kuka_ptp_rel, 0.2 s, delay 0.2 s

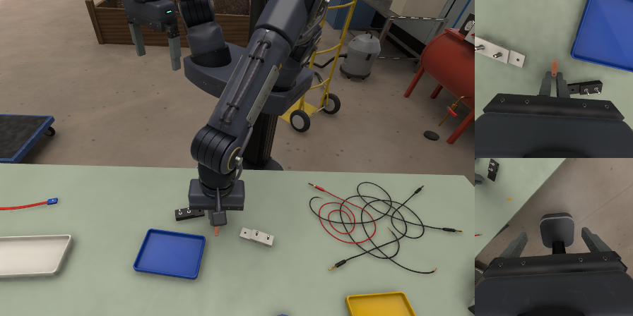R joints -38 35 -3 82 -15 76 40, 445 12 271, 0 0 -100, 0 -100 0, 110. L joints 6 57 -10 70 -15 50 34, 585 300 12, 0 0 -100, 58 -81 0, 10. Torso joints 519. Camera 830 495 525, -61 -38 -70, -57 82 5

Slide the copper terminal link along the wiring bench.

L: PTP_REL {A1 -1.57, A2 -2.14, A3 -0.75, A4 5.73, A5 -0.45, A6 -3.16, A7 1.77}
L: GRIP(6.8)
